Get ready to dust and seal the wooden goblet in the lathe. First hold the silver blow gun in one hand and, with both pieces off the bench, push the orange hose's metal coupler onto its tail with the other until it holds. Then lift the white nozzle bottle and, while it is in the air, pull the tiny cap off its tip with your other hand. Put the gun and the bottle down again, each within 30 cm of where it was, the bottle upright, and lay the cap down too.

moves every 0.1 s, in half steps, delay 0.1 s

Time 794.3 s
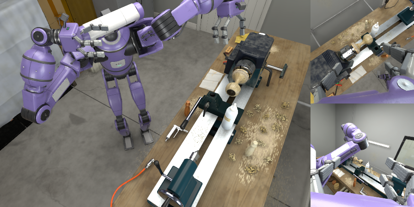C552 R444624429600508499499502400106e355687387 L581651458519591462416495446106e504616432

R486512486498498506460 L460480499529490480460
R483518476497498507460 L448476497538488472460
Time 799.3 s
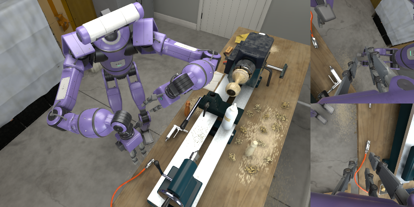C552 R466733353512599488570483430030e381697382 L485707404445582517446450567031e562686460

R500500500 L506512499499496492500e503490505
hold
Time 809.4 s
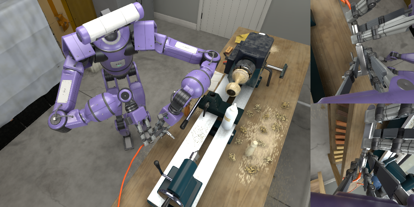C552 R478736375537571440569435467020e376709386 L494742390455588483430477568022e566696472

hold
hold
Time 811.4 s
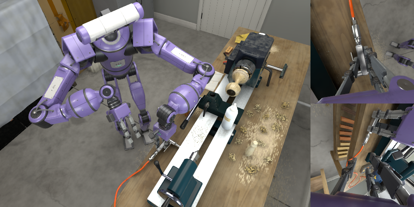C552 R458728375538570440569435467036e355701390 L498758379492599491423500564022e554700451

hold
hold
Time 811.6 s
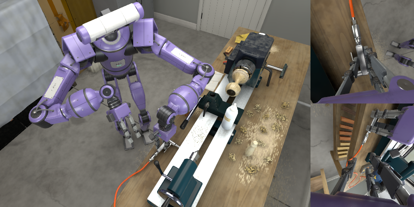C552 R458728375538570440569435468036e355701390 L498759378492599491423500564022e554700451

hold
hold
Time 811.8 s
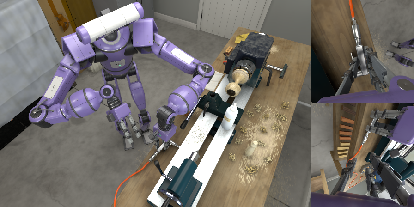C552 R458728375538570440569435467036e355701390 L498759378492599491423500564029e554700451

hold
hold
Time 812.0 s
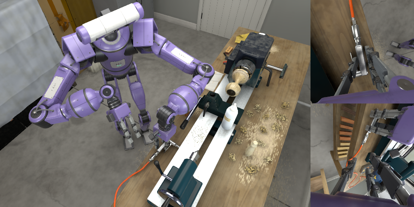C552 R458728375538570440569435467036e355701390 L498759378492599491423500564029e554700451

L500486500
L499470502500498500500
L496454502496492499500
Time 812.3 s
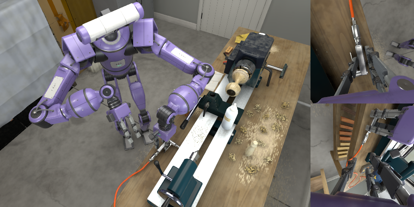C552 R458728375538570440569435467036e355701390 L498758379492599491423500564029e554700451

L491446505491484498500
L488442508485478496500
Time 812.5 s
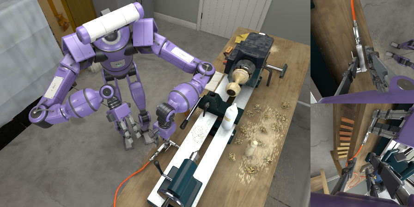C552 R458728375538570440569435468036e355701390 L497751379493599488420502560029e555697451

L490442510483472496540
L498446512483468496540
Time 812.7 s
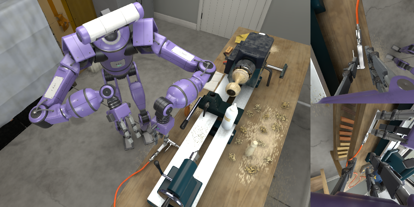C552 R458728375538570440569435468036e355701390 L496746380496598483417506555029e556695451

L513450513481468495540e515470517
Re502506501 L527458514481470495540
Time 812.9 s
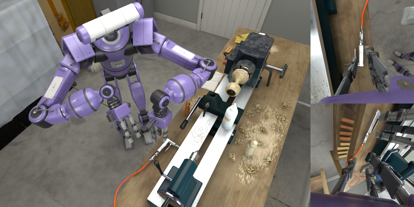C552 R458728375538570440569435468036e355701390 L496739381501597474409512540029e558691454

L539462516483470496540
L547466515483470496500
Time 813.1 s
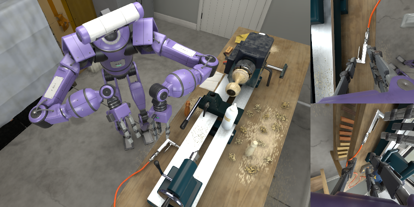C552 R458728375538570440569435467036e355702390 L499735382505595468406515531048e560689455

L553466514483468496500
L554470516483468496500
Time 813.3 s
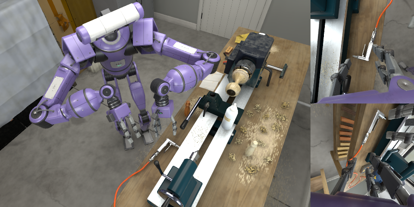C552 R458728375538570440569435467036e355702390 L504731384510592463404518519073e562687460

L554468516481470495500
L554468516482470493500
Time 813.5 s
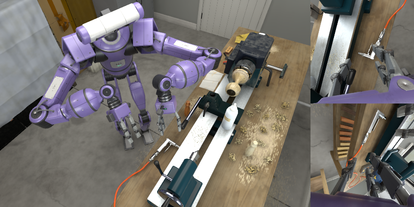C552 R458728375538570440569435468036e355702390 L510727386516589458402520505073e564685464

L554466516482468493500
L554468516481468495500
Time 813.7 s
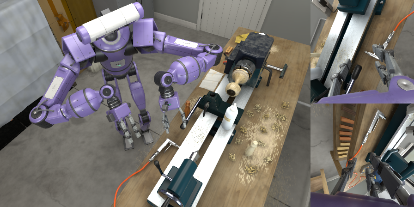C552 R458728375538570440569435468036e355702390 L516724388524586454403523492073e566682469

L556468517481468495500
L556468517483468496500
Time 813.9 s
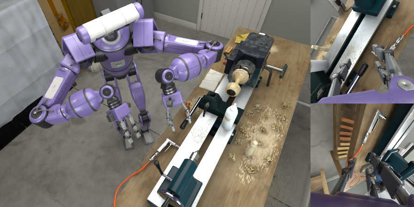C552 R458728375538570440569435468036e355702390 L522720389531581451405523478073e568680473

L554466516483470496500e506476528
L554466516482470493500e507472529
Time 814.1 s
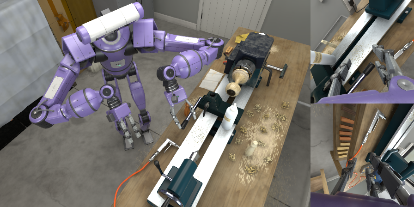C552 R458728375538570440569435468036e355702390 L530715392540576449410522462073e569677478

L555468518482468493500e506478525
L555468518481468495500
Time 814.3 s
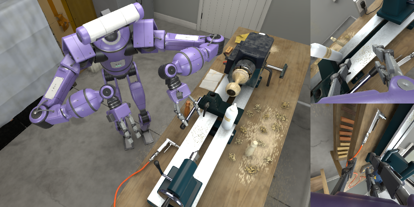C552 R458728375538570439569435468036e355702390 L536711394548572449416521450073e570674481

L556470517481468495500
L556464517481468495500
